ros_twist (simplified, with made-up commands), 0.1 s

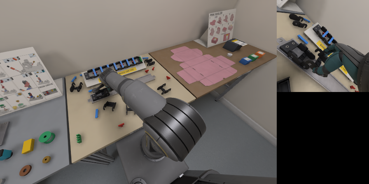R 453 107 921, 11 0 -99, 99 -1 11, 51, tips 14 7 105, 17 71 105, 3 71 105. Base. Head -27 52. Camera 6 124 1375, 55 -29 -78, -46 -89 0

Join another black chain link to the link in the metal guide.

twist: {linear: {x: 0.000, y: -0.002, z: -0.010}, angular: {x: -0.20, y: 0.00, z: 0.09}}
gripper: {position: 0.036}
thumb: {thumb_x: 0.000, thumb_y: 0.000, thumb_z: 0.000}
index: {index_x: 0.000, index_y: 0.000, index_z: 0.000}
middle: {middle_x: 0.000, middle_y: 0.000, middle_z: 0.000}
cmd_vel: {linear: {x: 0.000, y: 0.000}, angular: {z: 0.00}}
head: {pan: 0.00, tilt: 0.00}
